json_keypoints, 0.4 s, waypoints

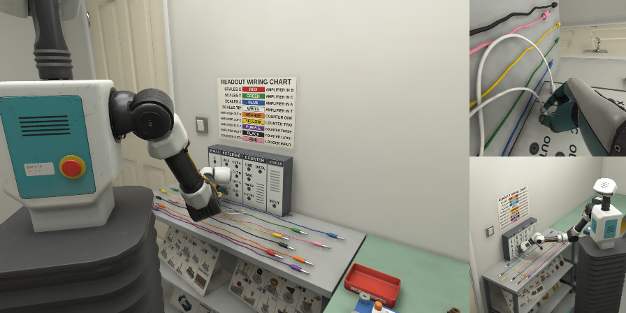R 589 -424 52, 49 -53 -69, 73 68 0, 4, tips 15 33 125, 16 60 126, 7 45 63, -10 43 56, -22 42 51. Base. Camera -671 -257 595, 95 -17 -28, -18 -98 -2
{"arm": {"points": [529.8, -360.1, 134.4, 580.0, -432.0, 51.6, 597.5, -415.8, 51.6], "thumb": [15.2, 33.4, 125.2], "index": [15.6, 59.5, 125.5], "middle": [6.9, 45.1, 62.8], "ring": [-9.9, 42.9, 55.9], "little": [-21.7, 42.2, 50.9]}, "base": [0.0, 0.0, 0.000]}

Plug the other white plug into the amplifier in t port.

{"arm": {"points": [521.5, -350.9, 149.8, 568.1, -426.1, 67.0, 592.8, -403.1, 66.9], "thumb": [15.2, 27.4, 124.2], "index": [14.6, 65.4, 125.3], "middle": [6.0, 45.1, 68.4], "ring": [-9.9, 40.5, 62.3], "little": [-21.7, 40.9, 54.2]}}
